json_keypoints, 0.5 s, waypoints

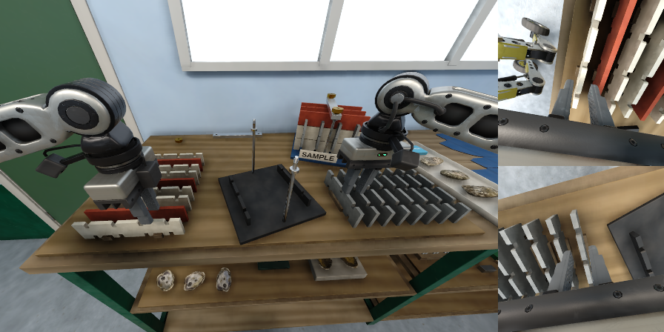R 455 -183 941, 0 1 -100, -22 98 1, 24. L 310 251 941, 1 0 -100, 98 22 0, 24. Base. Head 10 36. Camera 127 15 1212, 80 14 -58, 17 -99 0
{"right": {"points": [455.5, -183.8, 1060.8, 460.0, -204.6, 940.7, 450.3, -161.5, 941.0]}, "left": {"points": [309.5, 251.3, 1061.1, 331.4, 255.7, 941.2, 288.9, 246.1, 941.0]}, "base": [0.0, 0.0, 0.000], "head": [0.167, 0.620]}

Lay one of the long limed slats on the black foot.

{"right": {"points": [455.5, -183.9, 1060.7, 460.0, -204.7, 940.5, 450.3, -161.6, 940.8]}, "left": {"points": [309.6, 251.0, 1021.0, 331.2, 256.3, 901.1, 288.8, 246.7, 900.9]}, "base": [0.0, 0.1, 0.000], "head": [0.166, 0.620]}
